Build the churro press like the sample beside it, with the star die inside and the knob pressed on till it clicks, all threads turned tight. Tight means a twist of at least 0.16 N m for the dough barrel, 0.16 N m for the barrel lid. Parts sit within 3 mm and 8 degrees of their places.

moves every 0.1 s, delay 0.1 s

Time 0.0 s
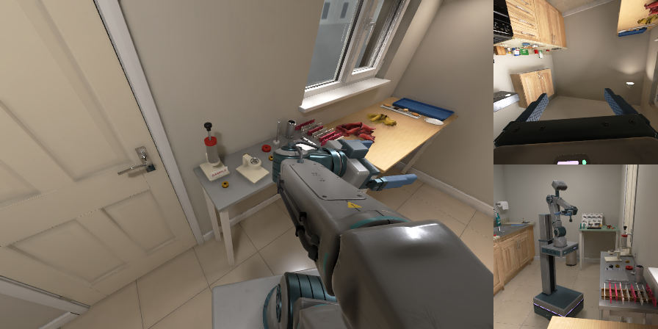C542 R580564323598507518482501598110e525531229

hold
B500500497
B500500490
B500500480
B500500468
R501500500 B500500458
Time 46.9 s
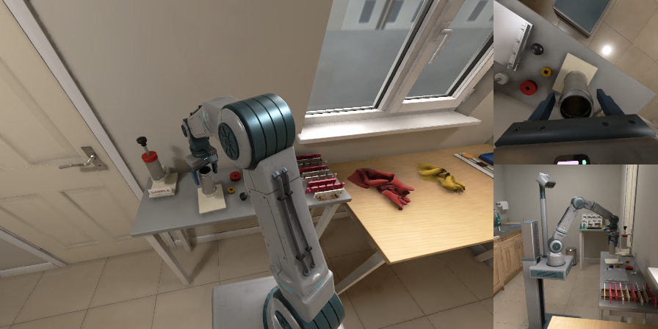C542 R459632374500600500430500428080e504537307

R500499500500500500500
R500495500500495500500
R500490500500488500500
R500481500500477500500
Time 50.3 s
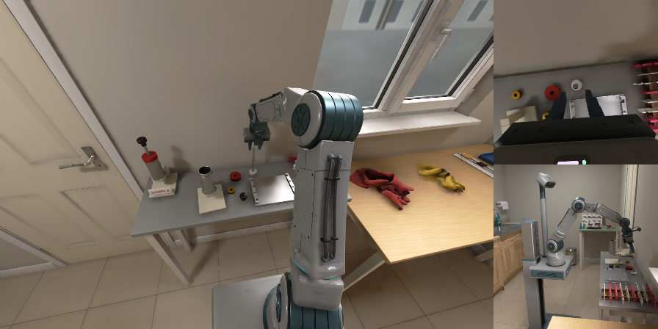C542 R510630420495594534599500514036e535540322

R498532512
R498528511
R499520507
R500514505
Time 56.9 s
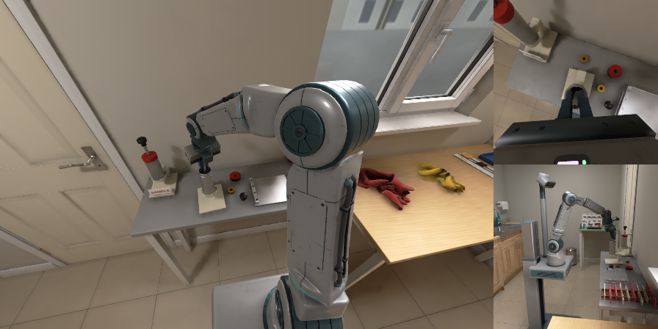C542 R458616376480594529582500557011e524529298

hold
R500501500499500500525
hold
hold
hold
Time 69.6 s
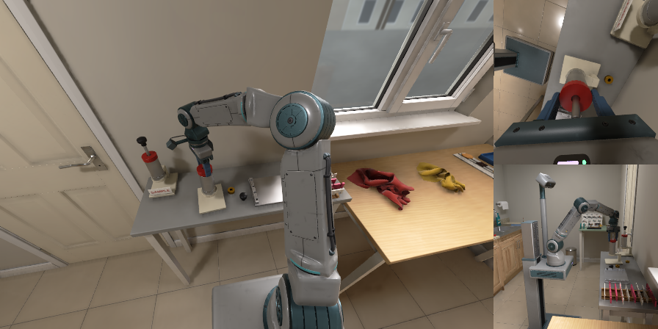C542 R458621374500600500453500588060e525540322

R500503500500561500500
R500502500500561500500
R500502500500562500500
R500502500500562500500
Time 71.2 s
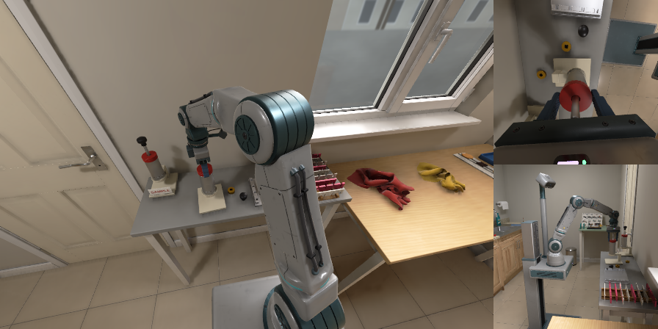C542 R459622375500600501523501403060e509535307

R501502500500560500500
R501501500500554500500
R501501500500543500500
R501501500500526500500
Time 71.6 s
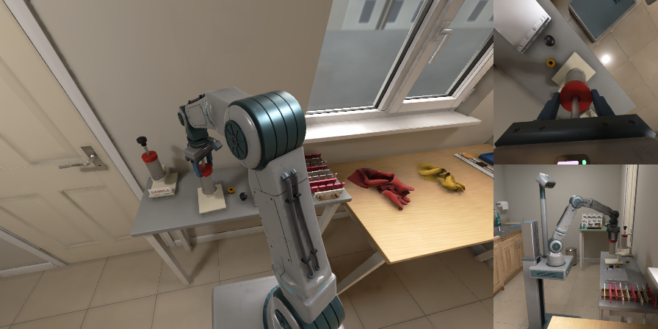C542 R459622374500600501446501416060e506535305

hold
hold
hold
R501501500500500500518
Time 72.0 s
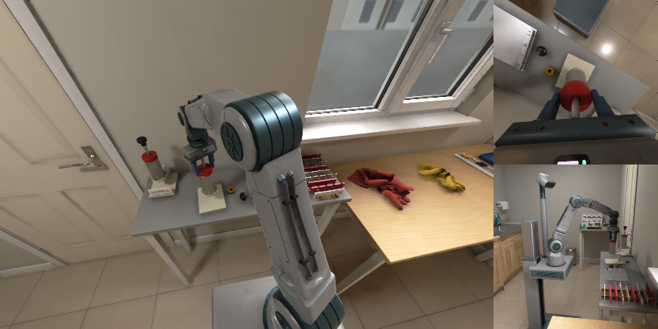C542 R459622374500600501428501430060e505535304

hold
hold
hold
R500500500500492500500
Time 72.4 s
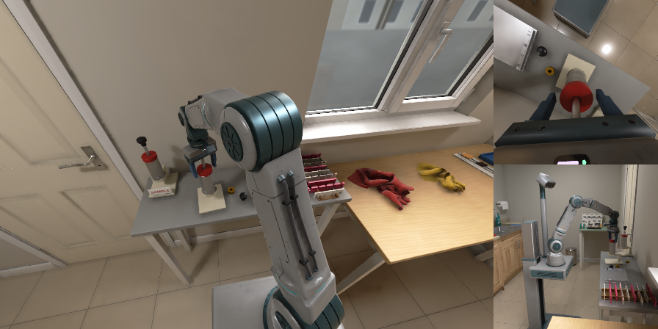C542 R459622374500600501428501430078e505535304

R500500500500478500500e506500505
R500500500500462500500
R500500500500450500500
R500500500500443500500
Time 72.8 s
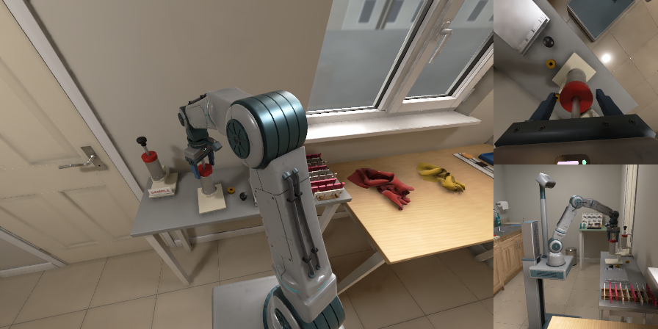C542 R459622374500600501458501409078e507535306

R499500500499441500500
R500500500499441500500
R500500500500441500500
R500500500500441500500
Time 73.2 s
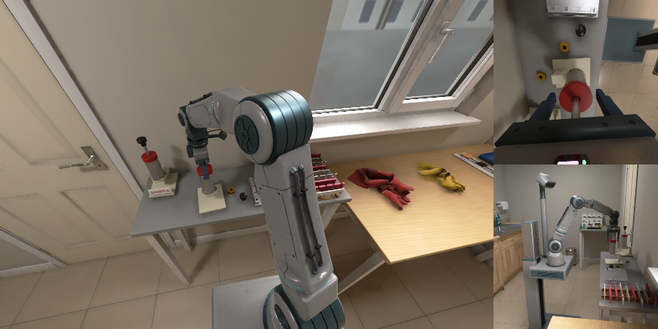C542 R459622374500600500538500408078e510535308

R500500500500441500500
R500500501500441500500
R500500500500440500500
R501500500499440500500e511502509
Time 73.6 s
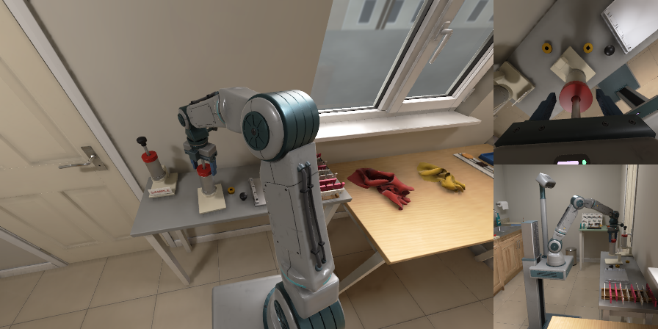C542 R459622375500600501594500466078e513535310

R501500500499441500500
R501500500500441500500
R500499499500441500500
R500500499500441500500
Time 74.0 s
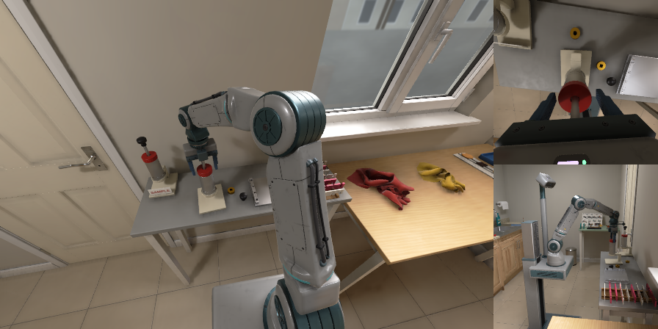C542 R459622374500600500588500547078e517536313

R500500500500441500500e512505511
R500500500500441500500
R500499500500441500500
R500500500500441500500
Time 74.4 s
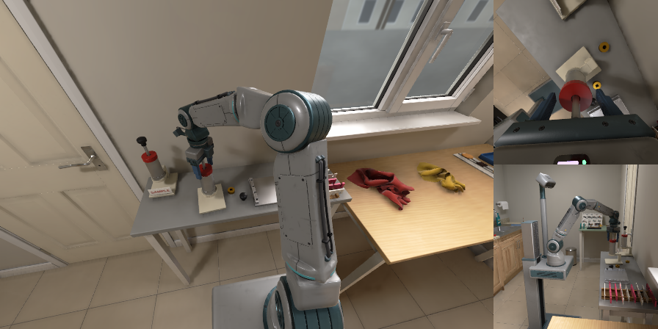C542 R459622374500600500525500597078e521538317

R500500500500441500500
R501500500500441500500
R500500500500441500500
R500500500500441500500e513510515
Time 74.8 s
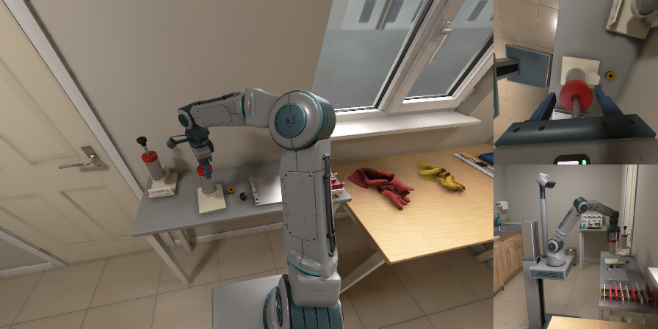C542 R459622374500600501445499584078e525540321

R500500500500441500500
R501500501500441500500
R500500500500440500500
R500500500500441500500
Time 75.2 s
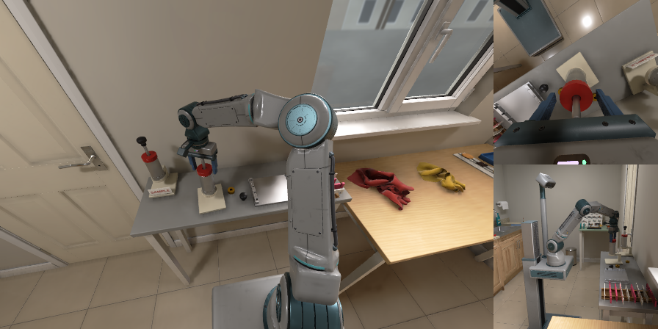C542 R459622374500600500401499516078e531544327

R500500500500441500500
R500500500500445500500e512516517
R500500500500453500500
R500500500500467500460
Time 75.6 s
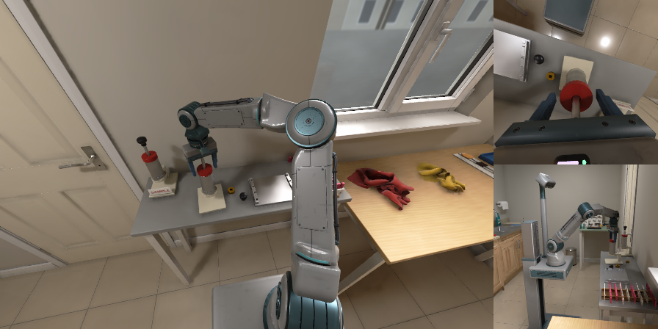C542 R459622375499600501419500441078e536549333

R500500500500484500460
R500500499500496500460
R501500500500500500490
R501500500500500500490
R501500500500501500490
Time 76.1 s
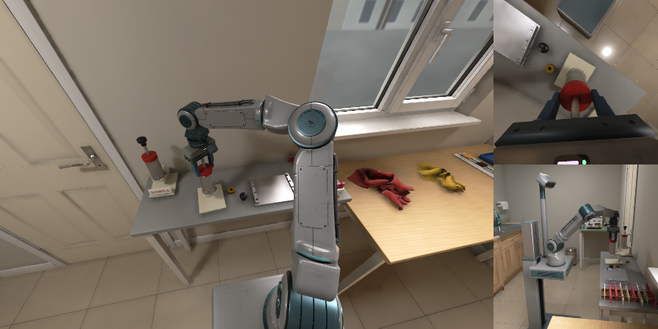C542 R459621374499600501434500425059e538552335

hold
hold
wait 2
R501500500500515500500
R501500500500531500500
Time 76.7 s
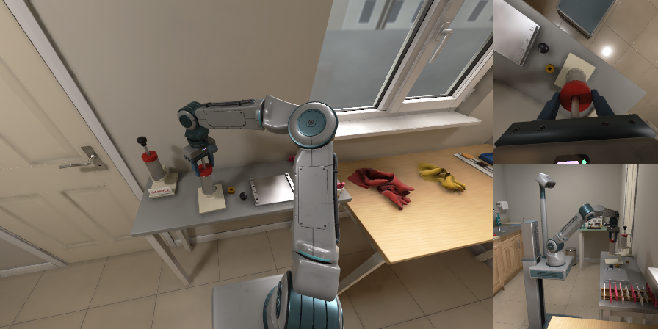C542 R459621374499600501434500425059e538552335

R501500500500546500500
R501501500500554500500
R501501500500559500500
R501501500500560500500
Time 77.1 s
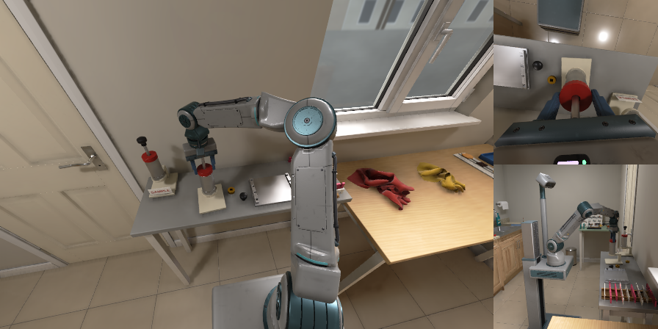C542 R459622374500600501404500472059e534547331

R501501500500560500500e489490487
R501501500500559500500
R501501500500559500500
R501501500500560500500
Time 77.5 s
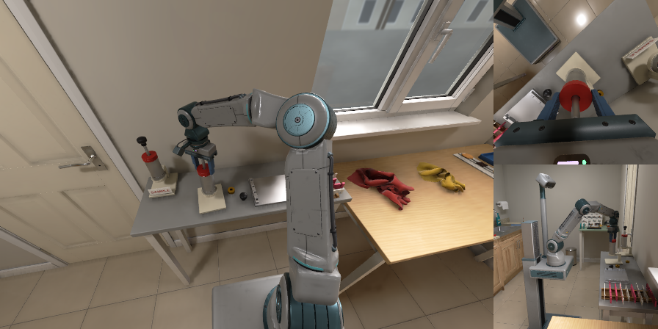C542 R458622374500600500414500552059e529543325

R501501500500560500500
R501501500500560500500
R501501500500560500500
R501501500500560500500
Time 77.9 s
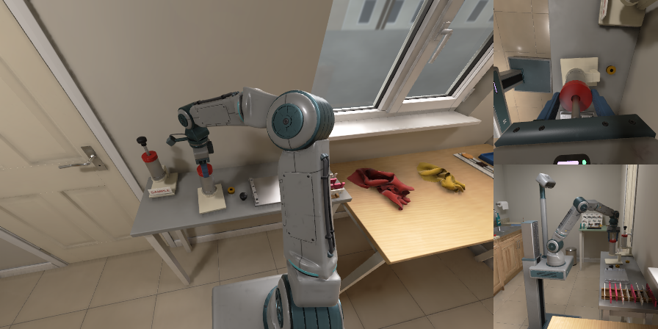C542 R459622374500600500480500598059e524539320

R501501500500559500500
R501501500500559500500
R501501500500560499500
R501501500500560499500e492497494
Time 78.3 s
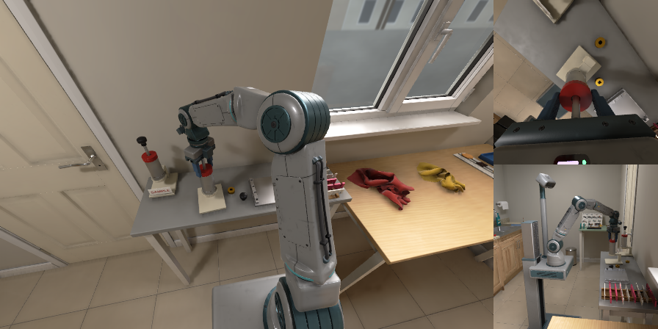C542 R459622374499600500559500581059e519537315

R501501500500560500500
R501501500500559500500
R501501500500559499500
R501501500500559499500
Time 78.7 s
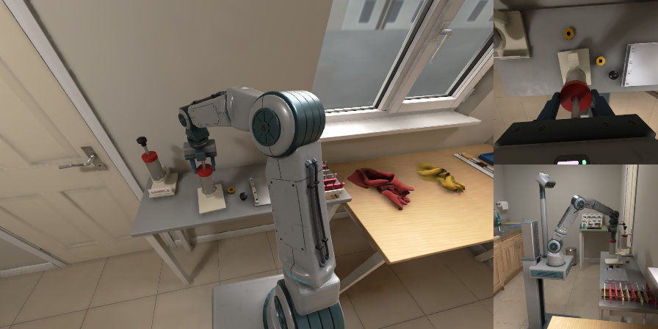C542 R459622374499600500599501511059e516536313

R501501500500559499500
R501501500500559499500
R501501500500559500500
R501501500500559500500
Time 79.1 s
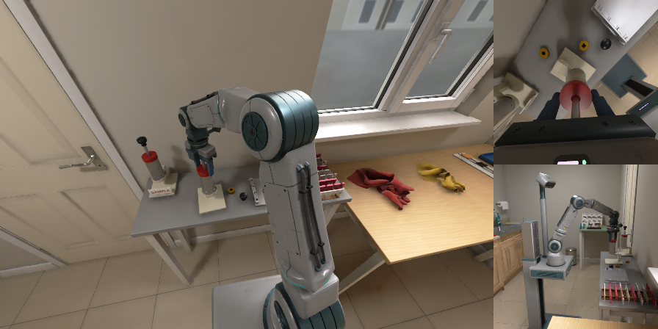C542 R459622374499600500575501434059e512535309

R501501500500559499500
R501501500499559500500
R501501500499559500500
R501501500500558500500
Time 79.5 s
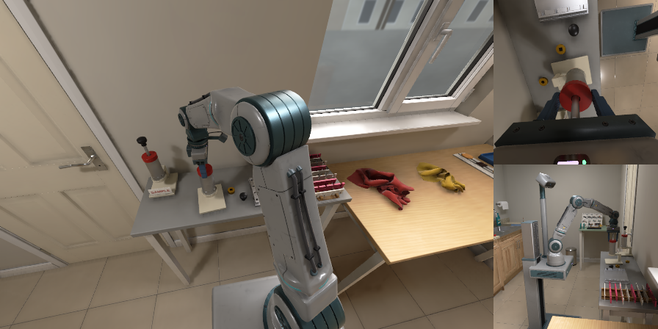C542 R459622374500600501502501400059e508535307

R501502500499551500500
R500502500499542500500
R500501500500526500500
R500501501
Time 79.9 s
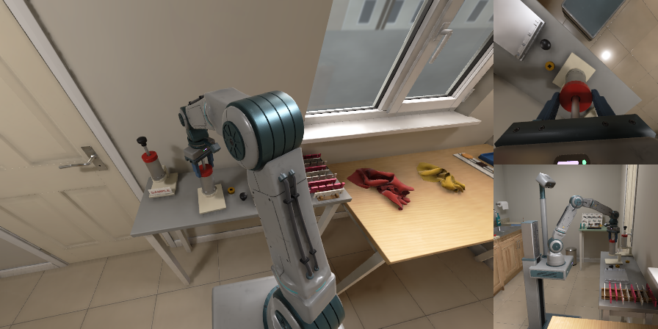C542 R459623374500600500438500422060e505535305

hold
hold
R500501500500502500523
hold
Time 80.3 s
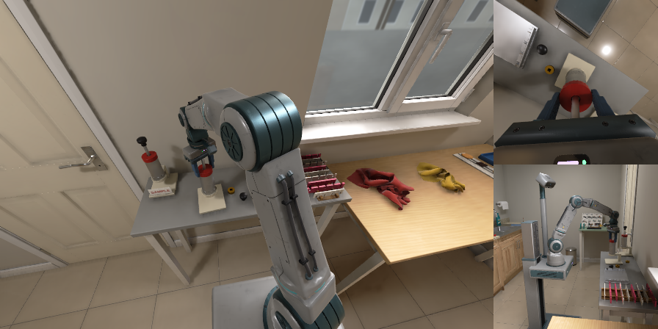C542 R459623374500600501431500428059e505535305

R500500500
hold
R500497500500497500500
R500493500500492500500
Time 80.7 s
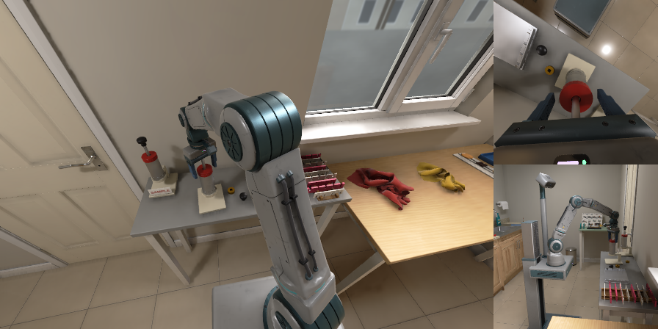C542 R459623374500600501430500429082e505535305

R500486500500483500500e507498501
R500476500500472500500
R501468501500461499497
R502462500499454499500
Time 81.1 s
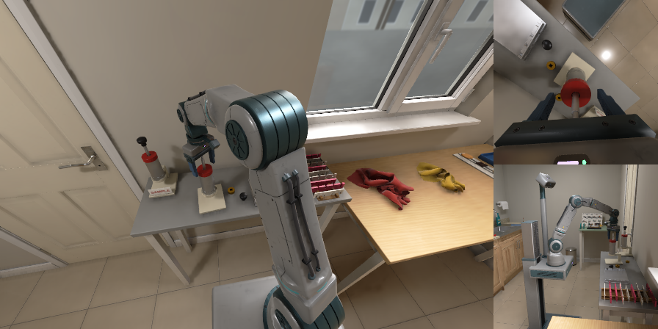C542 R459617374500600501448500415082e507534304

R507464500499452498495
R517473501500454497500
R527489502501454496500
R533505503501452496500
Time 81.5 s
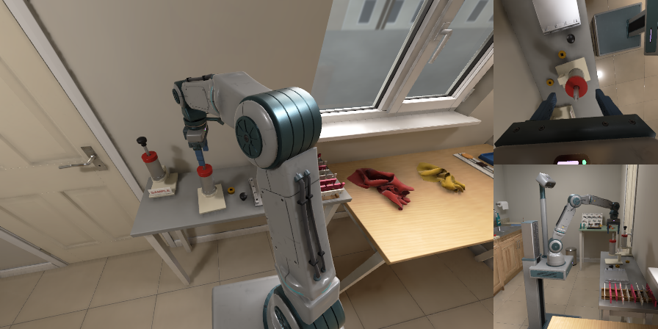C542 R463603375503600502517501402076e513532302

R535518504502450495500
R535524505503448496500
R532527504503448497495
R530528504504448497500
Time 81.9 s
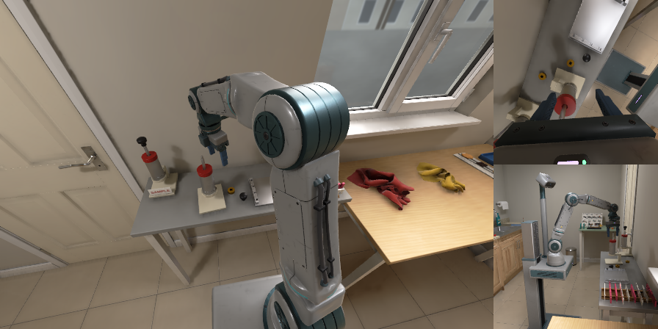C542 R477610376506599508578501437075e519529298

R527531503505448498496
R525531503505447499500
R524532503505447500495
R523533503505448501500
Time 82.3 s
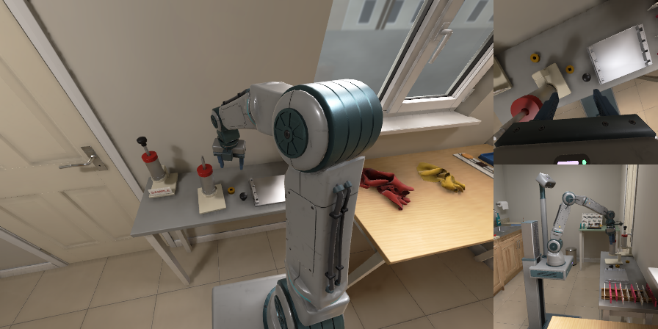C542 R487621378500599516600501496067e524528296

R521534502505448502495
R519535501504448502500e523506518
R517536500504448503500
R515536499503449504500
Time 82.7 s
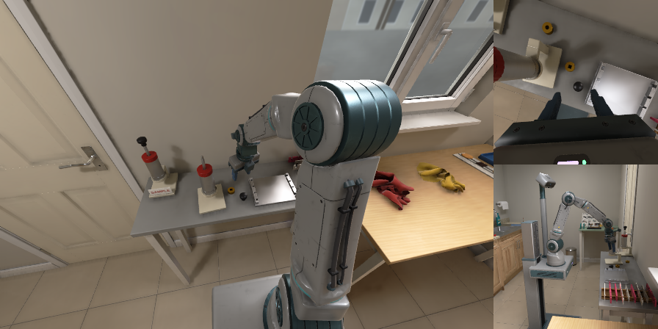C542 R496637378483597517571500570057e534530302

R512532499502454504500
R507526499502463503500
R504519499501473502497
R502514498500482502497
